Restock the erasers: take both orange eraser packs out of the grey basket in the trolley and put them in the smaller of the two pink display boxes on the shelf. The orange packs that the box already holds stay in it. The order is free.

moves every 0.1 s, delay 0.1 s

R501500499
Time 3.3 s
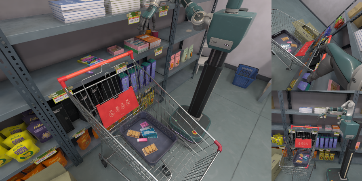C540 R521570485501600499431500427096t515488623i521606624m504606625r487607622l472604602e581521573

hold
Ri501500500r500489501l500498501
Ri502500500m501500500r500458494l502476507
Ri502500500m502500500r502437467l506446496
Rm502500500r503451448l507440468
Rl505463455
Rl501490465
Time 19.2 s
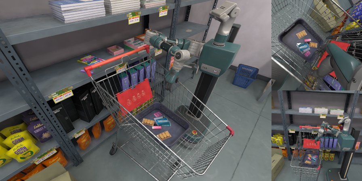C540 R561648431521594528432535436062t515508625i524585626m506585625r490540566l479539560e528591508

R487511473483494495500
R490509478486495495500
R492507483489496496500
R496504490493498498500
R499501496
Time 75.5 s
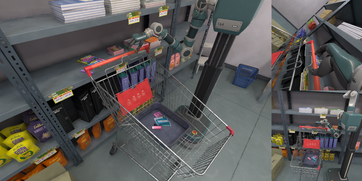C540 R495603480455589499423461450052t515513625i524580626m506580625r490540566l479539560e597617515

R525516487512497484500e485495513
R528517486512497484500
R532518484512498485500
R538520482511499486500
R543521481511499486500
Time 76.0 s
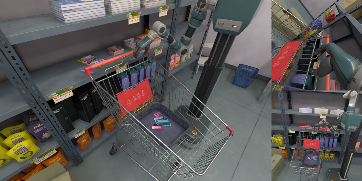C540 R511613472481596518418494442052t515513625i524580626m506580625r490540566l479539560e594616516

R547520480509500488500e504501502
R548519481508501490500e505501507
R549518483506502492500e506500510
R550516482504502493500e511501506
R551515482503503495500e510500508
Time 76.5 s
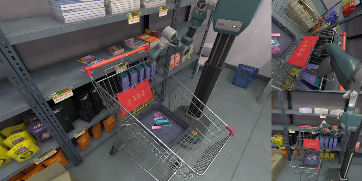C540 R536623463498595530418516444052t515513625i524580626m506580625r490540566l479539560e598616518

R551515482502503496500e512501505
R551515482502504496500e508500505
R551515483502504495500e513501500
R548520487502503496500e522501500
R544527491501503496500e530502503
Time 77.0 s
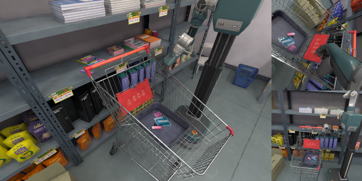C540 R562631454506594534416524451052t515513625i524580626m506580625r490540566l479539560e605617520

R533532498e526499513
R521535505501501499500e512495522
R511531509e497493526
R505525509e495494522
R502518507e499496514
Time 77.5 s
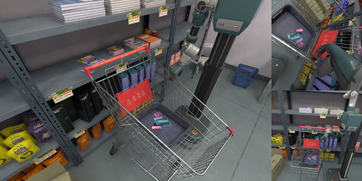C540 R573647456509593535416526452052t515513625i524580626m506580625r490540566l479539560e611615529

R502511504e502497508
R502505501
hold
hold
R500500500
Rt500503500i500497500m500497500
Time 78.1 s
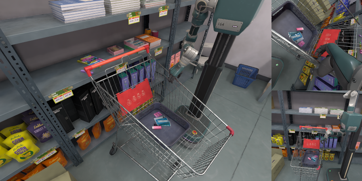C540 R573650457509593535416526452052t515513625i524580626m506580625r490540566l479539560e611614531

Rt500505500i500495500m500495500
Rt500505500i500495500m500495500
Rt500505500i500495500m500495500
Rt500504500i500494500m500495500
Rt500504500i500494500m500495500
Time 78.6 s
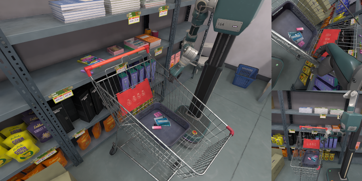C540 R573650457509593535416526452040t515519625i524574626m506574625r490540566l479539560e611614531

Rt500504500i500494500m500495500
Rt499505500i500494500m500495500
Rt499505500i500494500m500495500
Rt500505500i500494500m500495500
Rt500505500i500494500m500495500
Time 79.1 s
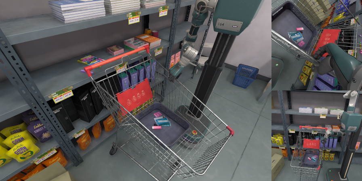C540 R573650457509593535416526452024t515525625i524564626m506566625r490540566l479539560e611614531

Rt500505500i500494500m500495500
Rt500505500i500494500m500495500
Rt500506500i500494500m500495500
Rt500506500i500493500m500495500
Rt500506500m500495500
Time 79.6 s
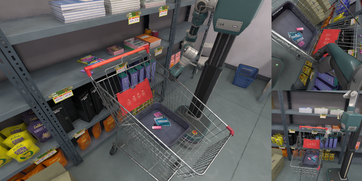C540 R573650457509593535416526452008t515533625i524555626m506558626r490540566l479539560e611614531

Rt500506500m500494500
Rt500502499i500497499m500499499
Rt501513495i498492497m499495496r500500498l500500499
Rt503524490i496488495m499489494r500500497l501500497
Rt504530485i495486493m499485492r500500497
